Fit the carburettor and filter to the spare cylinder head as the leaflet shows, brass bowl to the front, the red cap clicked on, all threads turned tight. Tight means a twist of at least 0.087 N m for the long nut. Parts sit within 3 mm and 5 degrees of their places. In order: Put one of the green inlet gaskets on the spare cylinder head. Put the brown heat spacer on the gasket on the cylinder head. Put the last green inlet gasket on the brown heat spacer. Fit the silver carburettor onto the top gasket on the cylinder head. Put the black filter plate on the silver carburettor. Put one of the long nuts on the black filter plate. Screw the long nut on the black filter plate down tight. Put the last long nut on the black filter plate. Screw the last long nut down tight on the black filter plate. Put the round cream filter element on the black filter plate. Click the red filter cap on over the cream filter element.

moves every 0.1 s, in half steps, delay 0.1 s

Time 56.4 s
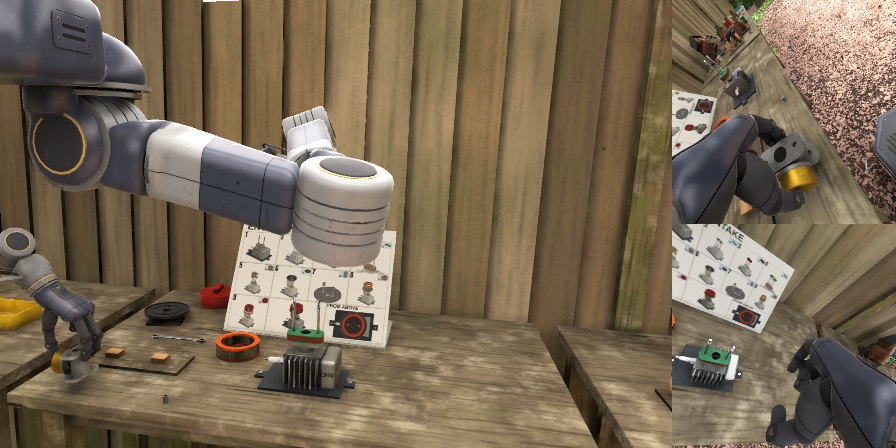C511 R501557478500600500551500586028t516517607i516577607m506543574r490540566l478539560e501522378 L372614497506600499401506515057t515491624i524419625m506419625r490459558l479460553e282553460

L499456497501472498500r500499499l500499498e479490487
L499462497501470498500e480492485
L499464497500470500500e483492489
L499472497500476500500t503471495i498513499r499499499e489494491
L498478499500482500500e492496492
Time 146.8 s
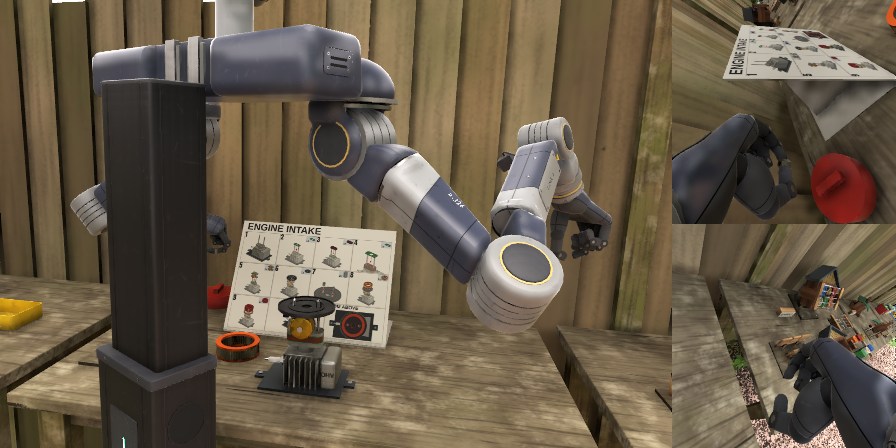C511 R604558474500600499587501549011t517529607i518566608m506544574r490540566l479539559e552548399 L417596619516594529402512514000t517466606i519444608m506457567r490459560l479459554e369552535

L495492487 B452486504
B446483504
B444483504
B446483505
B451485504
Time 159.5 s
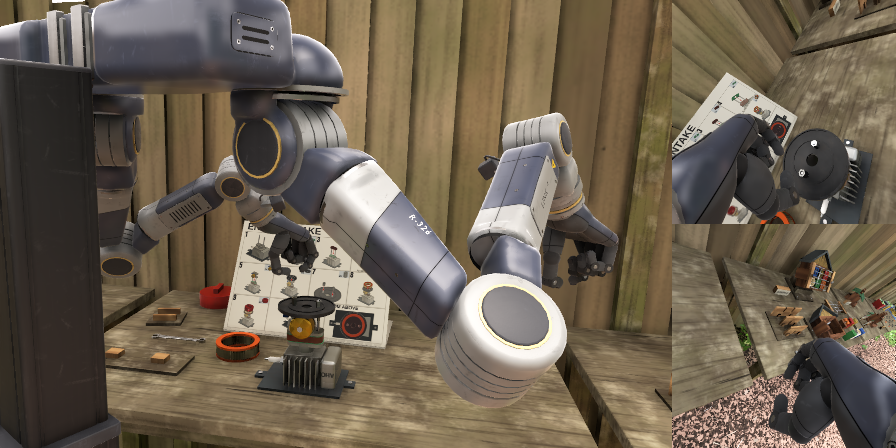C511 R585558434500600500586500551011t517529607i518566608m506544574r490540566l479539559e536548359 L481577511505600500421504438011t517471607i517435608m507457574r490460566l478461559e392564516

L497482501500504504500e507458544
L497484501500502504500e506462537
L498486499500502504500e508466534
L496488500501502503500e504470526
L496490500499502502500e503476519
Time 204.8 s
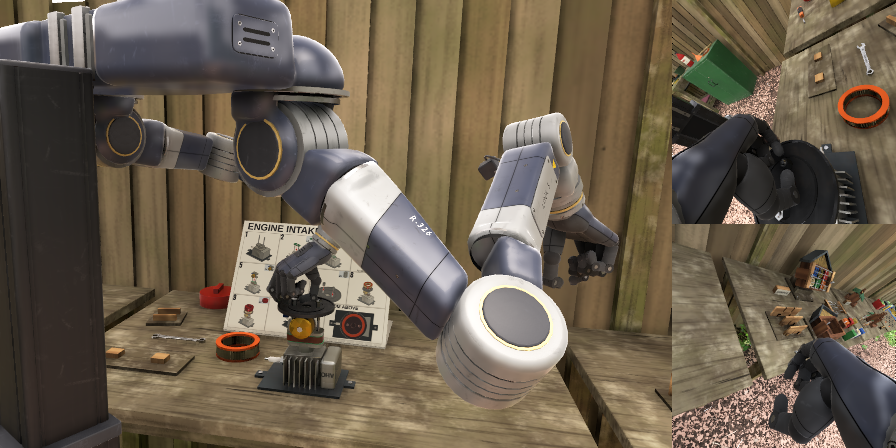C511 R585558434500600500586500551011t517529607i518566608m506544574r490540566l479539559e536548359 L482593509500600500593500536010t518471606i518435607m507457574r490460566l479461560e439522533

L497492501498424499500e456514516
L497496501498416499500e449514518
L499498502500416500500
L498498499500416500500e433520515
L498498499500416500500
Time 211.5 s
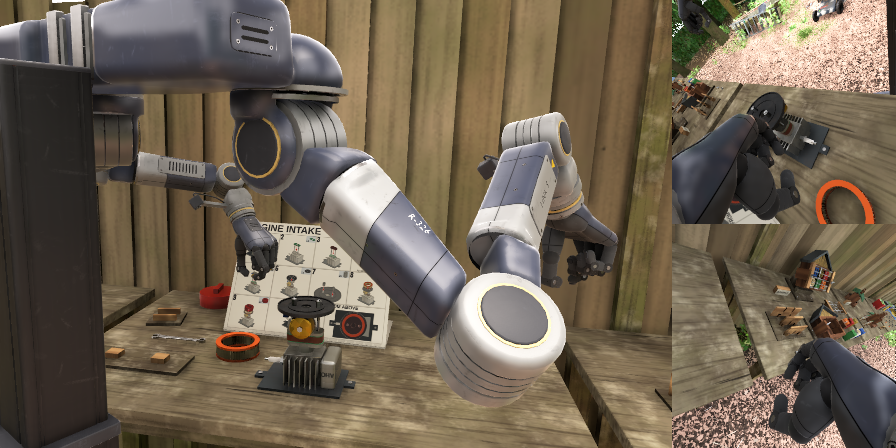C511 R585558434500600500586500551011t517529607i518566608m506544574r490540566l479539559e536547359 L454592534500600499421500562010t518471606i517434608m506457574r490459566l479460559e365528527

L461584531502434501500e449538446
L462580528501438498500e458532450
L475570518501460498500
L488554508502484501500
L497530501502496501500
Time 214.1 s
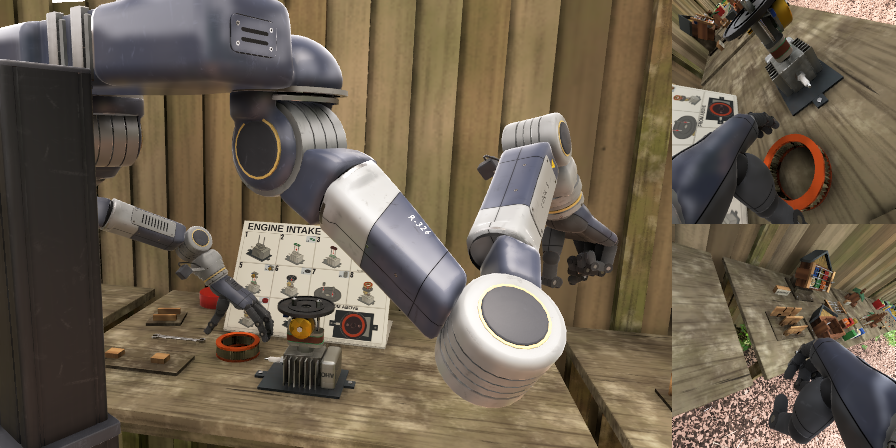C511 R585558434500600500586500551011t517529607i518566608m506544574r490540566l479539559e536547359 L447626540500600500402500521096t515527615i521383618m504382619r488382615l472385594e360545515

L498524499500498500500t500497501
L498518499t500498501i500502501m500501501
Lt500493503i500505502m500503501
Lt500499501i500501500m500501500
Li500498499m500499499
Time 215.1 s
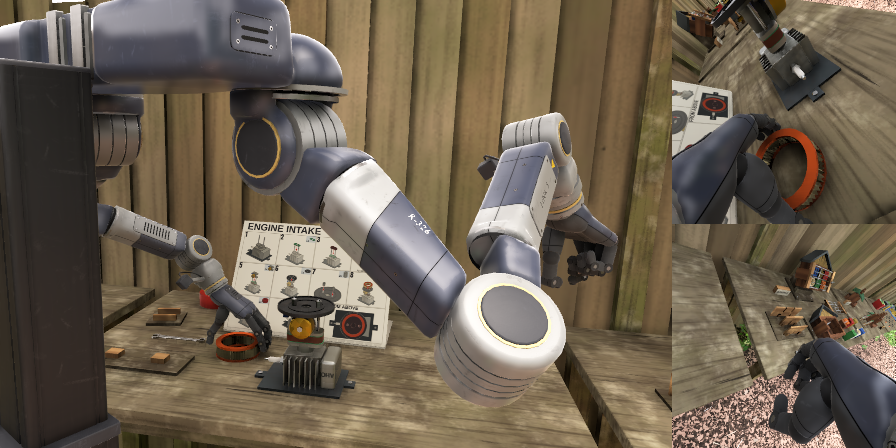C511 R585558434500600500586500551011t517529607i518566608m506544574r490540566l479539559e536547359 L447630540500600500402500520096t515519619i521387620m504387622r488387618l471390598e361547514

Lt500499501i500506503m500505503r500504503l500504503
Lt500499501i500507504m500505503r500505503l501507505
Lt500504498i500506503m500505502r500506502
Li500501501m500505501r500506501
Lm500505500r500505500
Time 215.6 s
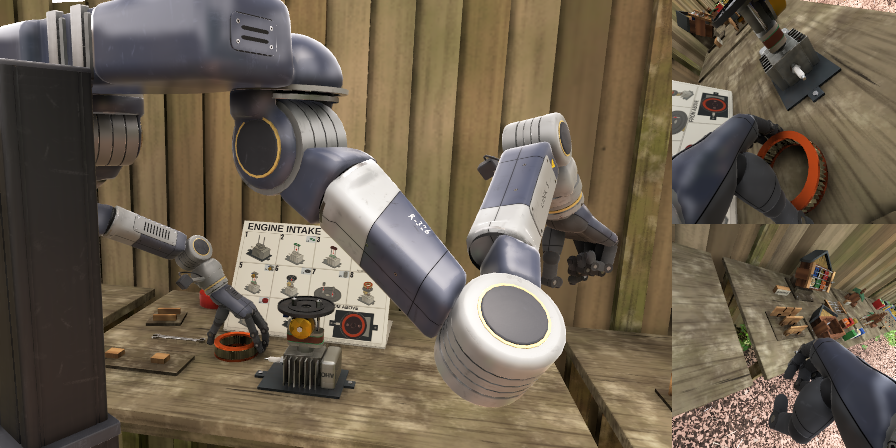C511 R585558434500600500586500551011t517529607i518566608m506544574r490540566l479539559e536547359 L447630540500600500402500520096t515521619i521395624m504395625r488395622l472398603e361547514

Li500498499m500505500r499505500
Lm500505500r499505500
Lm500505500r500505500l500496498
Lm500505500r500505500
Lm500505500r500505500
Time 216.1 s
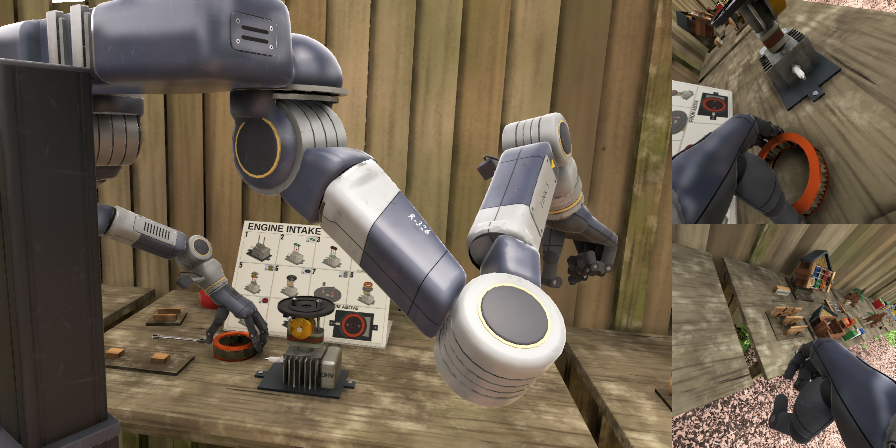C511 R585558434500600500586500551011t517529607i518566608m506544574r490540566l479539559e536547359 L447630540500600500402500520096t515522618i521396625m504403625r487403622l472395602e361547514

Lm500505500r500505500
Lm500505500r500505500
Lm500505500r500505500
Lt500495502i500501501m499500500r500499500l500501500
Lt500491503i500503501m499500500
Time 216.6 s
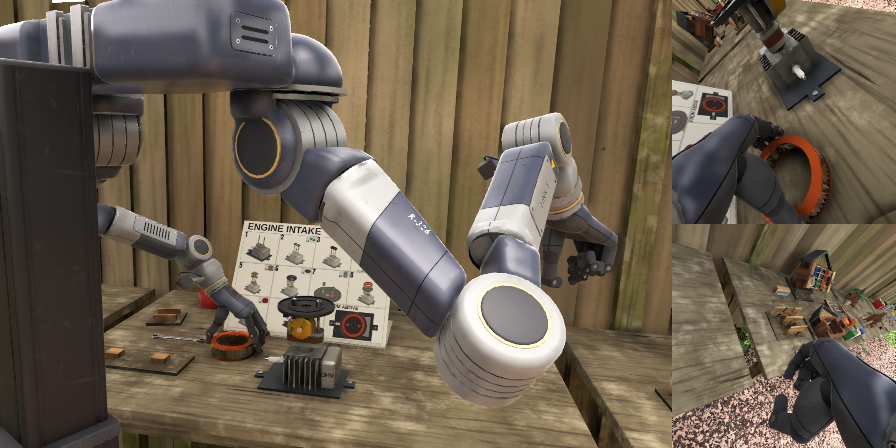C511 R585558434500600500586500551011t517529607i518566608m506544574r490540566l479539559e536547359 L447630540500600500402500520096t515523618i521396625m504408625r487410622l472394601e361547514

Lt500487504i500506502m500501500
L501496498t499490503m501505500l500498499
L501488498i500504501m501509500
L498482499
L497480501t498495501
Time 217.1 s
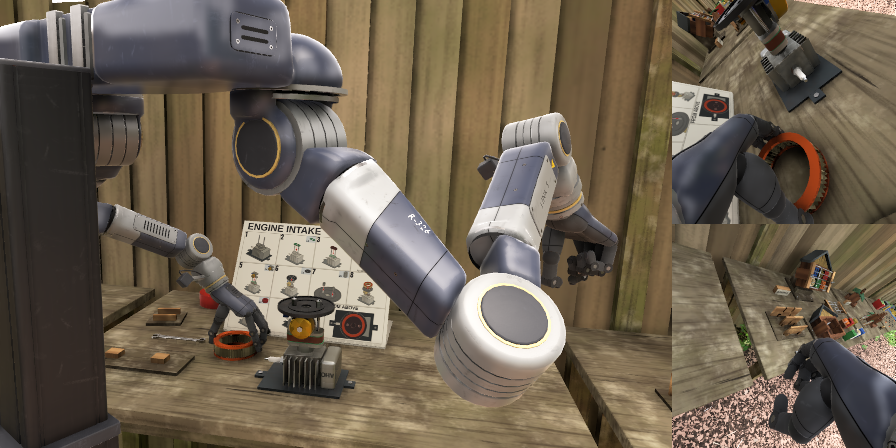C511 R585558434500600500586500551011t517529607i518566608m506544574r490540566l479539559e536547359 L447628540500600500402500520096t516514621i521399626m504404625r487407622l472394601e361546514

L498470499
L499454497
L498448499e487470510
L498454499e489470511
L499468497t498496501
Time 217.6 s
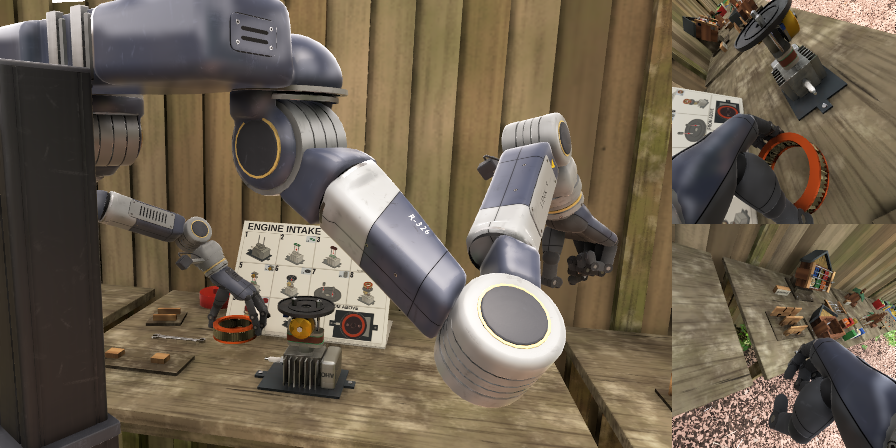C511 R585558434500600500586500551011t517529607i518566608m506544574r490540566l479539559e536548359 L447617540500600500402500520096t515514621i521400626m504404625r487407622l472394601e357539516

L498484499
L498496499
hold
hold
L508478490500502500500t498497501i500504501
L520456484
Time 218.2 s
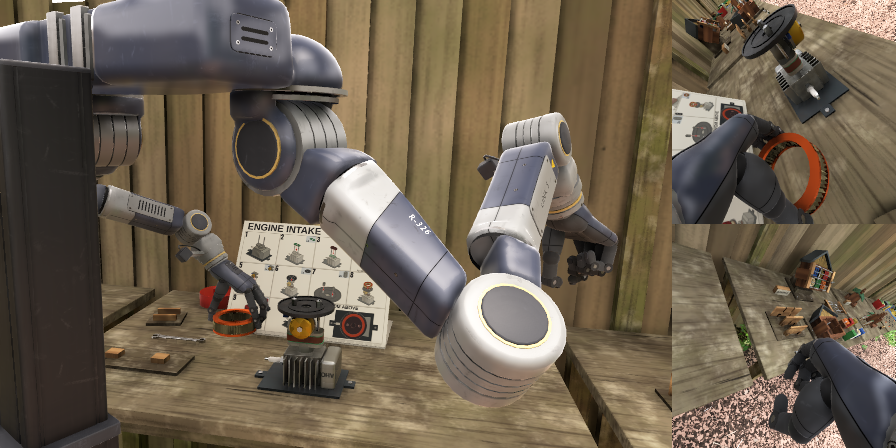C511 R585558434500600500586500551011t517529607i518566608m506544574r490540566l479539559e536547359 L447615540500600500402500520096t515515621i521400626m504404625r487407622l472394601e357538516

L529436477502502501500e503462523
L534424471500504500500e507454529
L537416470500504500500e512456529
L539416469500504500500e515454530
L542418468500504500500e523452533
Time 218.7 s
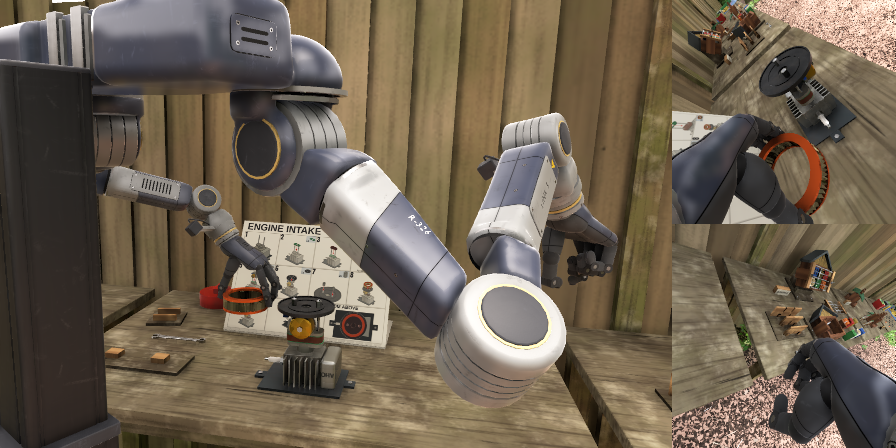C511 R585558434500600500586500551011t517529607i518566608m506544574r490540566l479539559e536548359 L455597534500600500403499523096t515516621i521401626m504404626r487407622l472394601e358528522

L546422463500506500500
L553432457500506500500
L559444453500506500500
L567462448500508500500e569476542
L573482444501508498500e583478541
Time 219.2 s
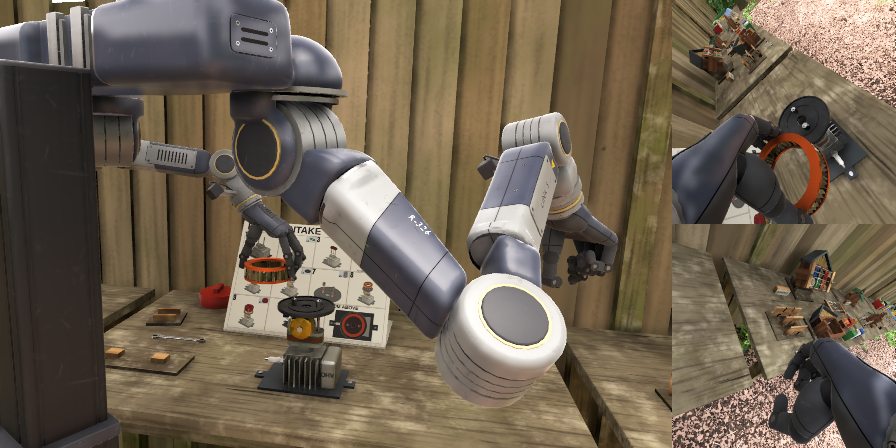C511 R585558434500600500586500551011t517529607i518566608m506544574r490540566l479539559e536547359 L471576522499600501404499529096t515516621i521401626m504404626r487407622l472394601e373516534

L573506444501506498500
L566522447500506500500
L547530459500506500500
L528528475
L509518489
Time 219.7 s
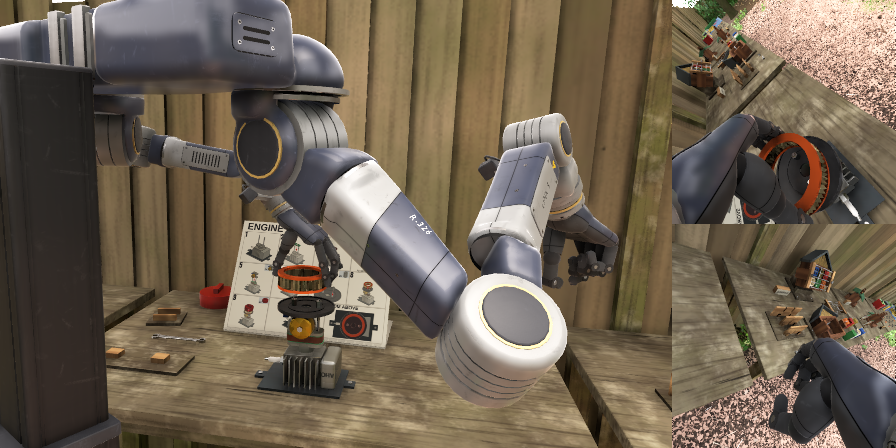C511 R585558434500600500586500551011t517529607i518566608m506544574r490540566l479539559e536547359 L488579509499600501406498534096t515516621i521401626m504404626r487407622l472394601e390517540

hold
hold
L498498499
L498500499
L498512499501502498500e500502500
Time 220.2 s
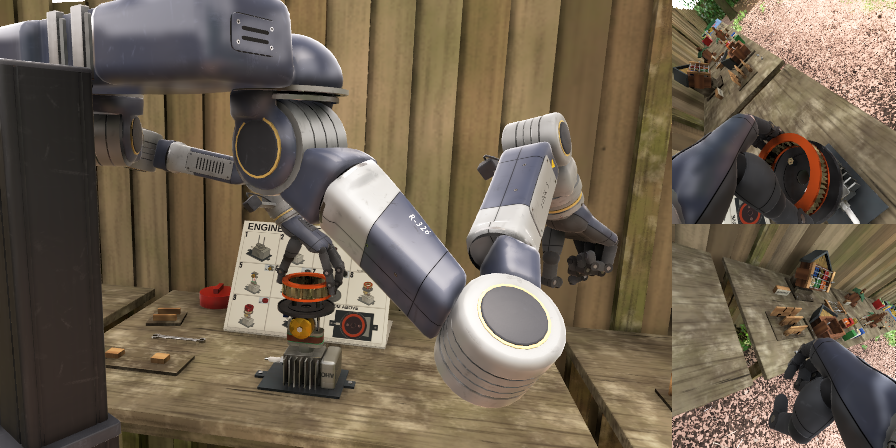C511 R585558434500600500586500551011t517529607i518566608m506544574r490540566l479539559e536547359 L489582508499600501406499534096t515516621i521401626m504404626r487407622l472394601e392519541

L496526500
L494524500t499495501i499503501
L496516500
L496512500
L498510499
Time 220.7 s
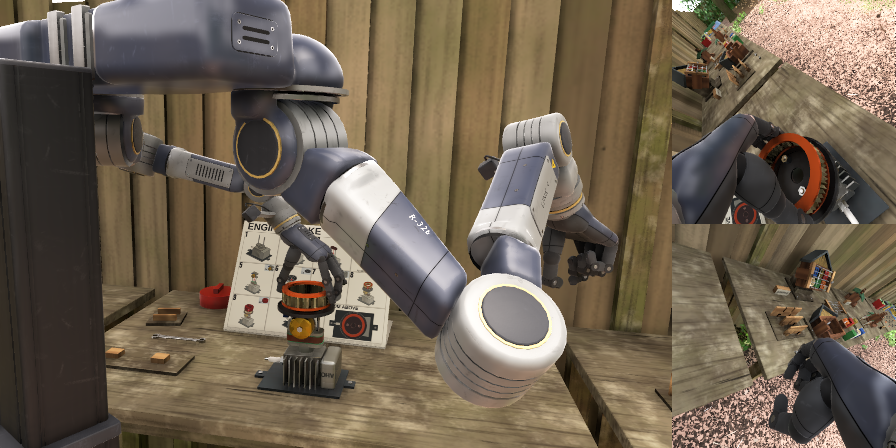C511 R585558434500600500586500551011t517529607i518566608m506544574r490540566l479539559e536547359 L489587508500600501406499535096t515516621i520400626m504405626r487407622l472394601e392521540

L498506499
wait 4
Lt500498501i500503501m500504500
Lt499500500i500501500m500501500
Lt500501499i500499500m500498500r500498500l500498499
Lt500502498i500497499m500497500r500497500l500497498
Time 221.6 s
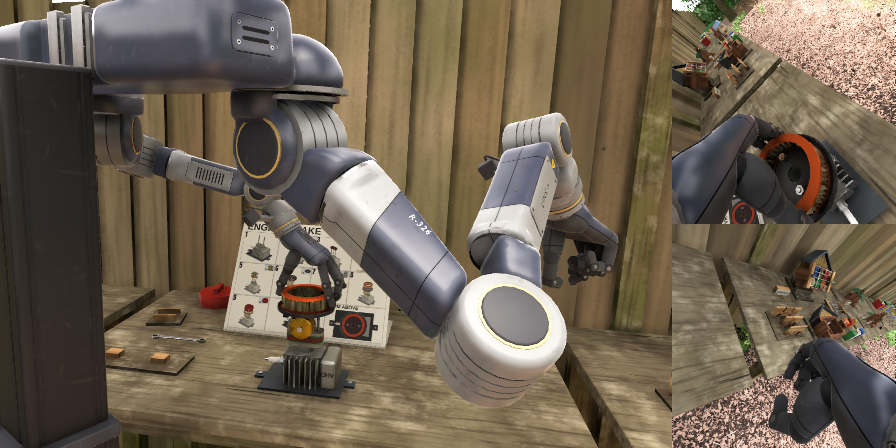C511 R585558434500600500586500551011t517529607i518566608m506544574r490540566l479539559e536547359 L489588508500600501406499535096t515518620i520399626m504404626r487407622l472394601e392522540

Lt500503498i500495498m500496500r500495500l500496497
Lt500505497i500488494m500488499r500488500l500495496
Lt499512492i500479487m500479491r500477492l498486487
Lt499510493i501479486m500483491l498489490
Lt500506496i501488491m500486491l499493494
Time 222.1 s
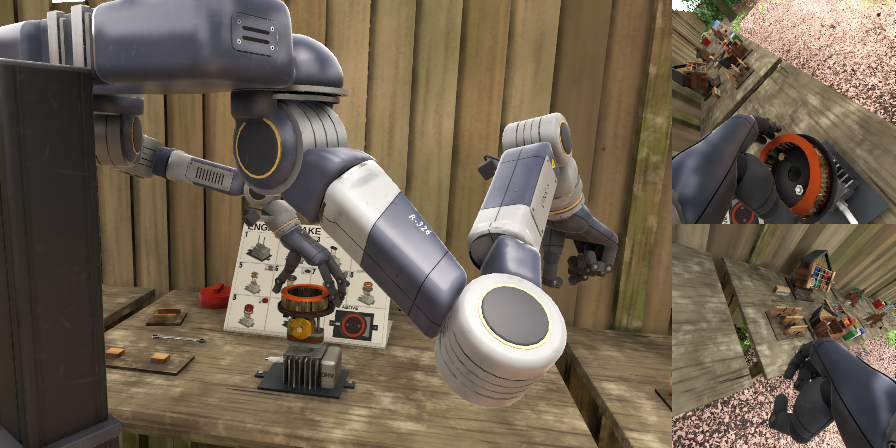C511 R585558434500600500586500551011t517529607i518566608m506544574r490540566l479539559e536547359 L489588508500600501406499535096t514530613i520381616m504384619r487384616l471382592e392522540

Lt501500500m500492495r500492495
L498490499
L498472499r500496497
L497452497502494501500
L496440498502486501500e498458506
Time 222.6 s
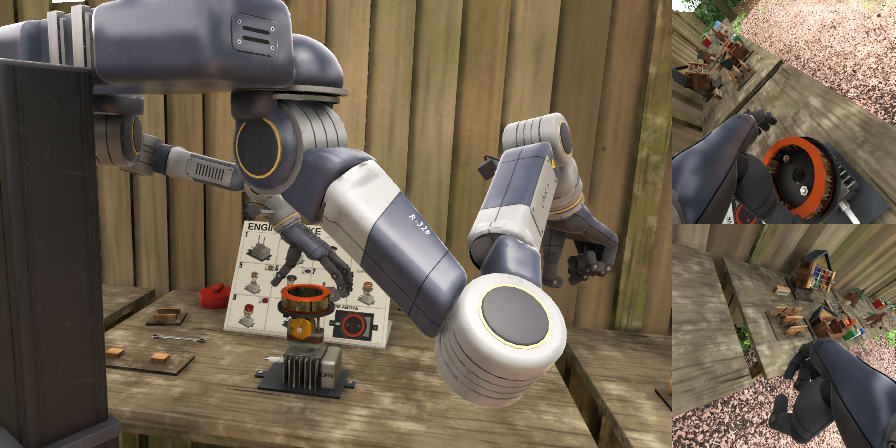C511 R585558434500600500586500551011t517529607i518566608m506544574r490540566l479539559e536547359 L489583508499600502406499534096t516530613i521377613m504377614r487376611l471380590e392519540

L498440499500478500500e496456505
L498448499498468499500e499462502
L498458499500468500500
L498468499500474500500
L498480499500484500500
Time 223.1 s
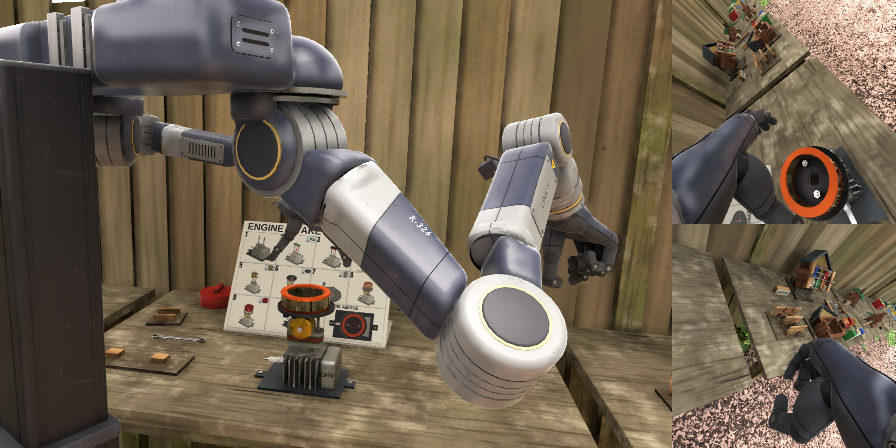C511 R585558434500600500586500551011t517529607i518566608m506544574r490540566l479539559e536548359 L489569508499600502400499509096t516530613i521377613m504376614r487376610l471380590e392509541

L496492498500494500500
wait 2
L498500499
hold
Li500501501
Lt500496503i500505504m500503502r500501501
Lt500491506i500511508m500508506r500505504l500503503
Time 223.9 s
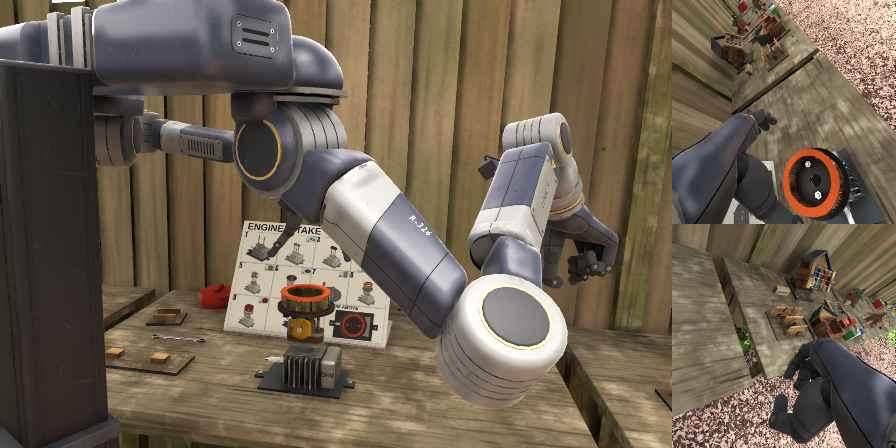C511 R585558434500600500586500551011t517529607i518566608m506544574r490540566l479539559e536548359 L489569508499600502400499506096t515529613i521378614m504377614r487376610l471380590e392508541

Lt499486509i500511508m500512509r500508506l500505505
Lt502487507i500513507m500513508r500511508l500509508
Lt503491504m500510505l501511509
Lt500495502m500506503r500509505
Ll501506504
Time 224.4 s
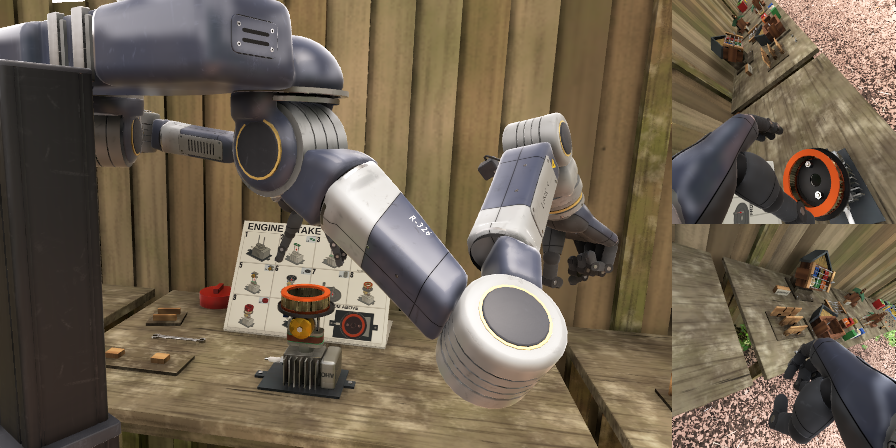C511 R585558434500600500586500551011t517529607i518566608m506544574r490540566l479539559e536548359 L489569508499600502400499506096t517513623i521394624m504393625r487389620l472392600e392508541

Lr500504502
hold
hold
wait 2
B502501500
B510503499
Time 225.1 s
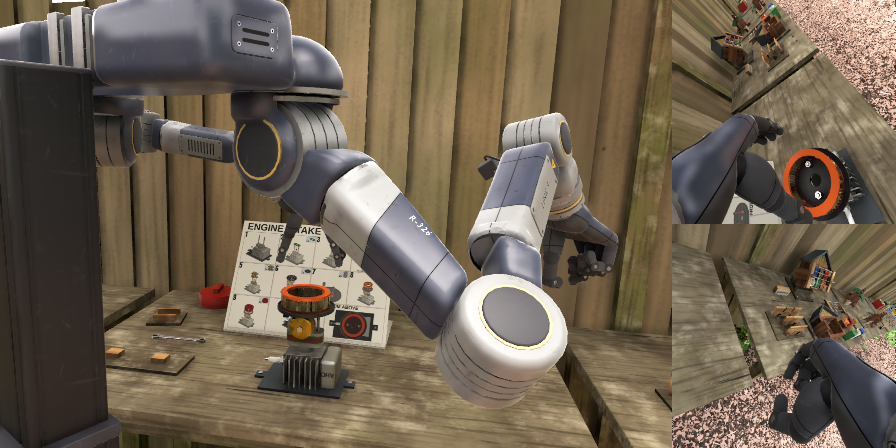C511 R585558434500600500586500551011t517529607i518566608m506544574r490540566l479539559e536548359 L489569508499600502400499506096t515512623i521394624m504394625r487393622l472395602e392508541

B521507498
B532511498
B541514497
B547515497
B549516496
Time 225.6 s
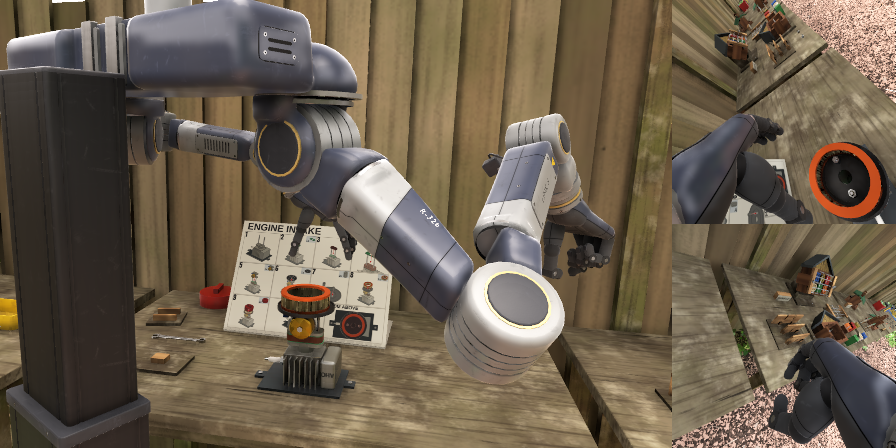C511 R591558448500600500586500550011t517529607i518566608m506544574r490540566l479539559e541548372 L496568523499600502400499507096t515512623i521394624m504394625r487393622l472395602e398509554

B548516496
B544515497
B538512497
B529509498
B519506499
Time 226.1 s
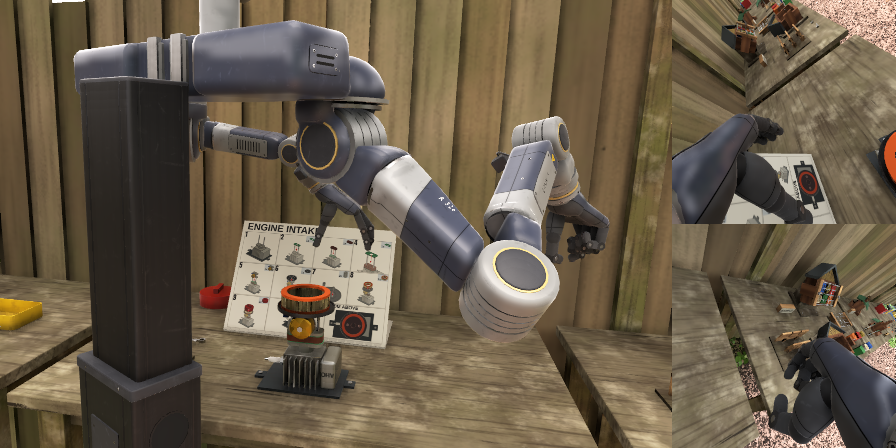C511 R602558472500600499587500549011t517529607i518566608m506544574r490540566l479539559e551548398 L507569549499600501400499508096t515512623i521394624m504394625r487393622l472395602e411508583

B508503499
hold
hold
hold
hold
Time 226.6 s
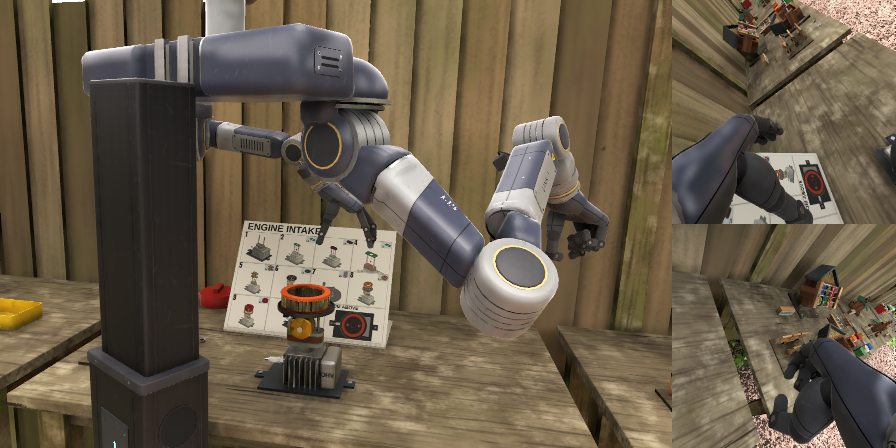C511 R602557472500600500587500549011t517529607i518566608m506544574r490540566l479539559e551548399 L508568549499600502400499508096t515512623i521394624m504394625r487393622l472395602e411508585

hold
hold
hold
hold
hold
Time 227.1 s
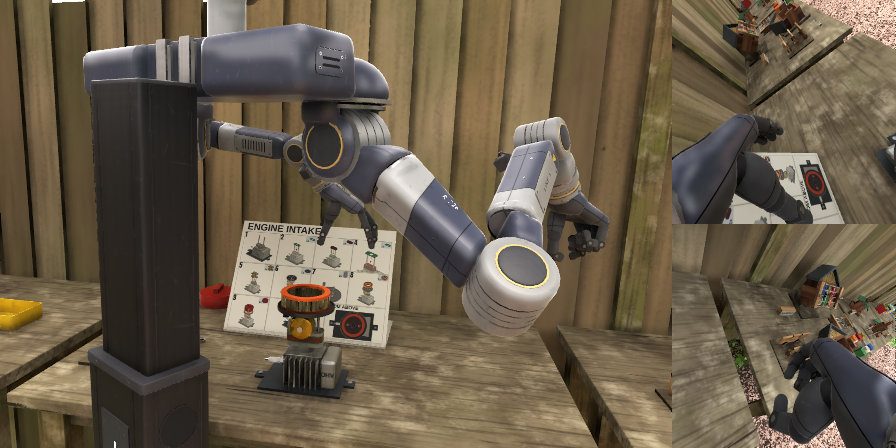C511 R602558473500600500587500549011t517529607i518566608m506544574r490540566l479539559e552548400 L508569550499600502400499508096t515512623i521394624m504394625r487393622l472395602e412508585

hold
hold
hold
hold
hold
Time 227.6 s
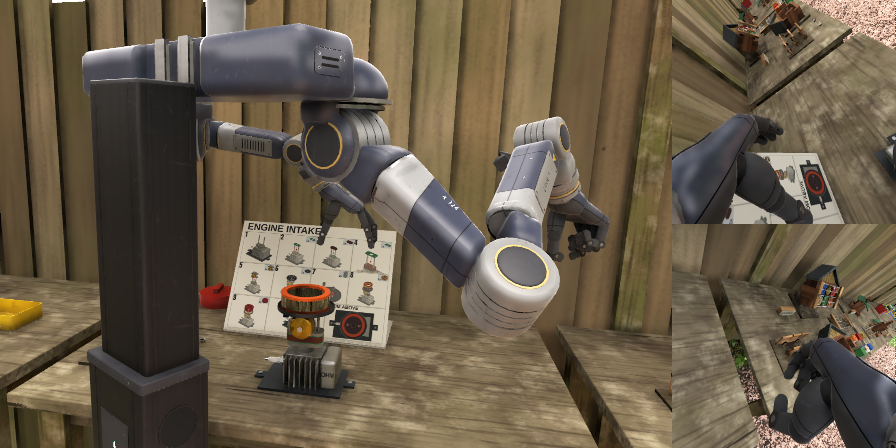C511 R602558473500600500587500549011t517529607i518566608m506544574r490540566l479539559e552548400 L508569550499600502400499508096t515512623i521394624m504394625r487393622l472395602e412508585

hold
hold
hold
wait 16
L495498502t500498501i500502501r500501500l500501501
L479488515t500487502i500514502m500509500r500509500l500507504
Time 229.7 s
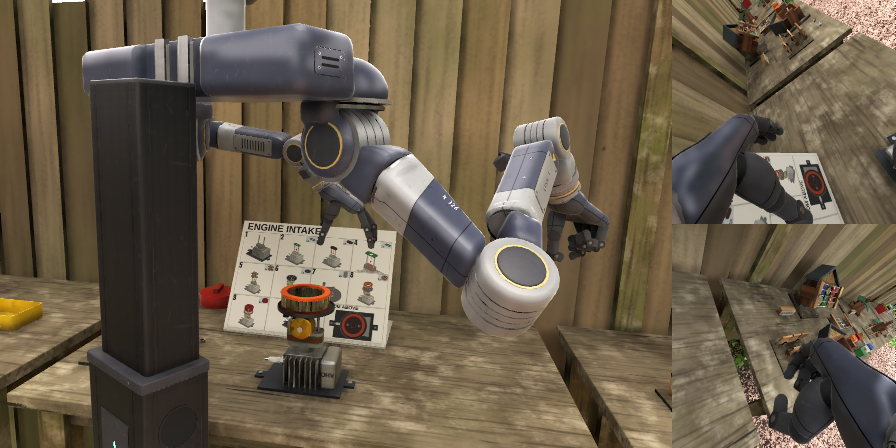C511 R602558473500600500587500549011t517529607i518566608m506544574r490540566l479539559e552548400 L508569550499600502400499508096t515512623i521394624m504394625r487393622l472395602e411508585

L457478530t500485501i500517501m500512500r500512500l500509505
L438468545i500513500m500511499r500511500l500508504
L426462558i500510500m500512500r500511500l500510504e405486467
L422462563i500512500m500512500r500512500l500510503e409494459
L420466562t500498498i500512500m500512500r500511500l500510502e415502454
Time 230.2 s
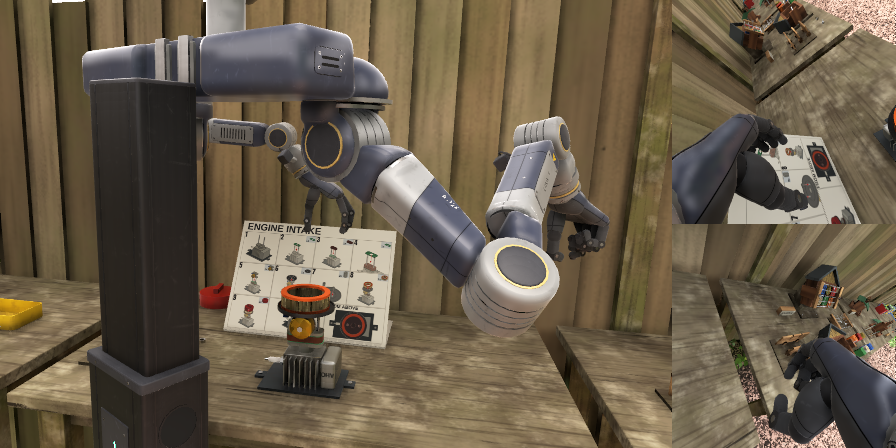C511 R602558473500600500587500549011t517529607i518566608m506544574r490540566l479539559e551547400 L492560564500600502400499508066t515496625i521417626m504412625r487412622l472410609e389506577

Re504502502 L420472562t500491500i500505500m500512500r500512500l500513500e422510452
L421478564t500489500i500504500m500505500r500506500e432518450
L418486565498500499500t500489500i500503500m500505500r500505500l500504500e444520453
L418494565t500498500m500502500r500504500l500501500e453520457
L416502565t501482497i500512498m500508499e462522460
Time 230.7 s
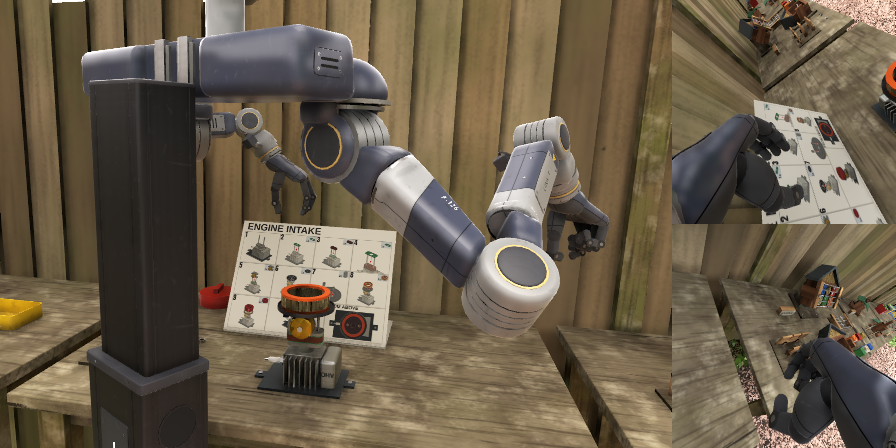C511 R602558473500600500587500549011t517529607i518566608m506544574r490540566l479539559e552548400 L470555582500600501400500508045t515484625i521425625m504424625r488423622l472422609e370511564

L416506565t500499500i500501500m500501500e471520466
L418506565t501482497i500507499m500505499
L418508565t499505501i500494501m500498501
L416508565499498502500e489508485
L419508564e493500491
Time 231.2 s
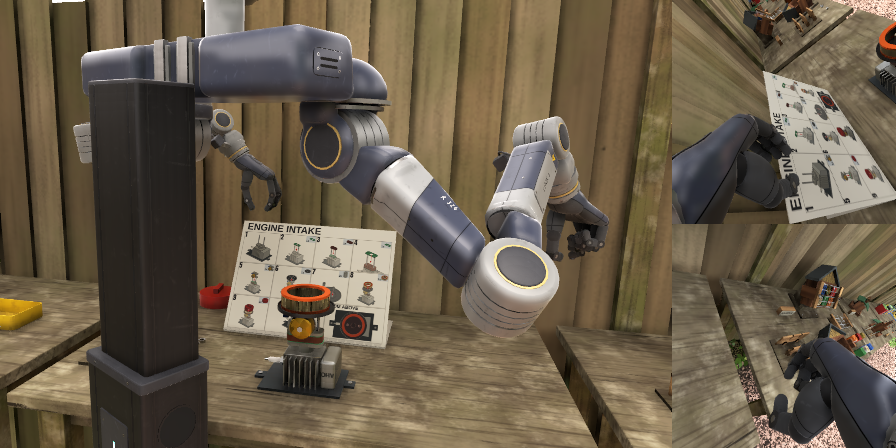C511 R602558473500600500587500549011t517529607i518566608m506544574r490540566l479539559e552548400 L447557601500600500400500507035t515477624i521428625m504426625r488425622l472423609e364516556

L419514564m500499500e499506497
L422522563e505512504
L428540557e510522508
L436560549e511526509
L449578539e512530507
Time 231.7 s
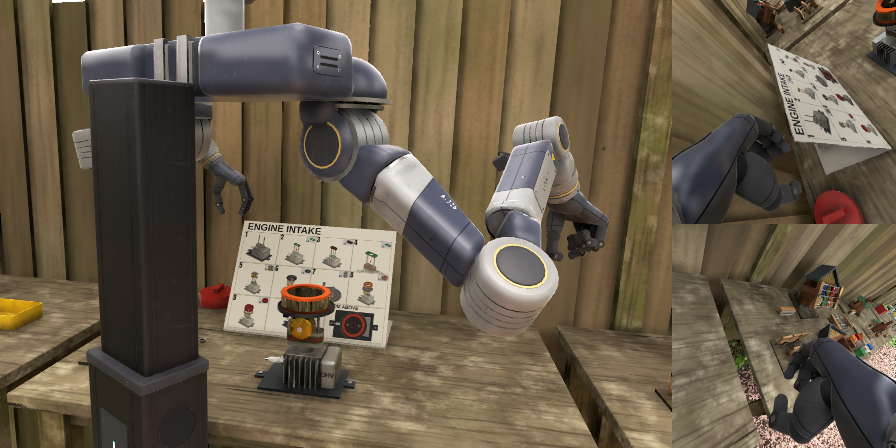C511 R602558473500600500587500549011t517529607i518566608m506544574r490540566l479539559e552548400 L428565617500600500400500507040t515481624i521426626m504426626r488425622l472423609e364519556

L459588531e516538509
L471594523e518542508
L476598516e520542509
L479600515e524542510
L479596513e528542512
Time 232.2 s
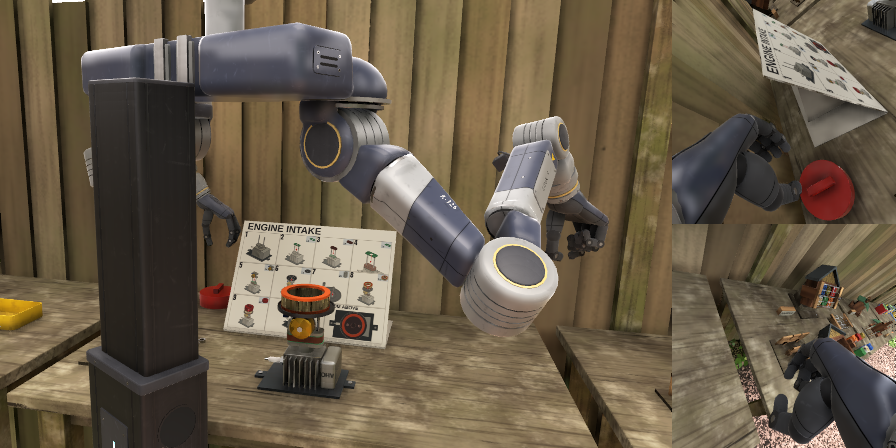C511 R602558473500600500587500549011t517529607i518566608m506544574r490540566l479539559e552548400 L418594625500600500400500507040t515481624i521426626m504426626r488425622l472423609e370532558

L487580510e526534511
L494560504
L498530499
L499506497
hold
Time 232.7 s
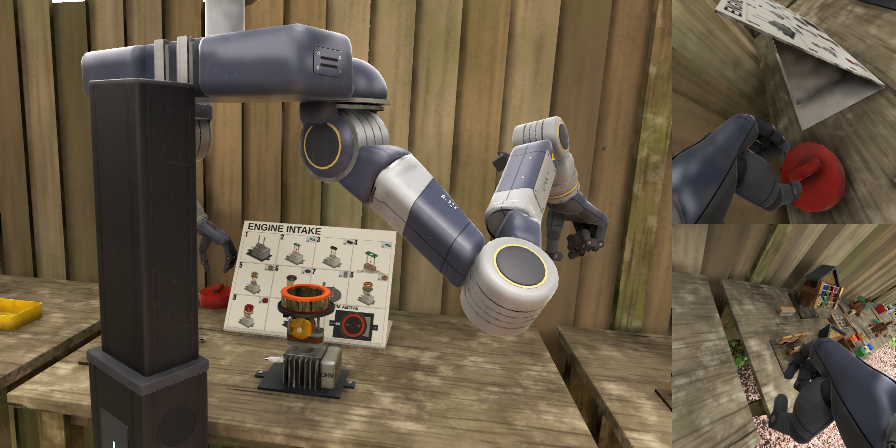C511 R602558474500600500587500549011t517529607i518566608m506544574r490540566l479539559e552548400 L416608626500600500400500507040t515481624i521426626m504426626r488425622l472423609e375538560

hold
hold
hold
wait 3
L503524497
L505550498
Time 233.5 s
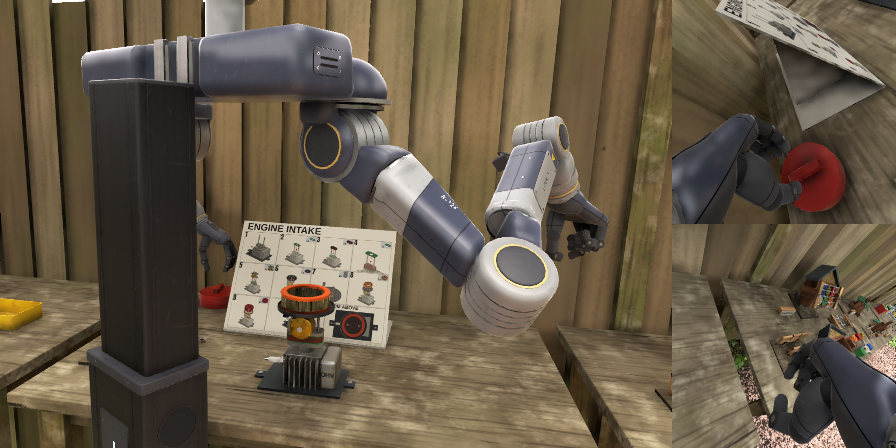C511 R602558473500600500587500549011t517529607i518566608m506544574r490540566l479539559e552548400 L416607626500600500400500507040t515481624i521426626m504426626r488425622l472423609e374538560

L504554500499500497500
L502544501
L501536498
L499528497
L499514497
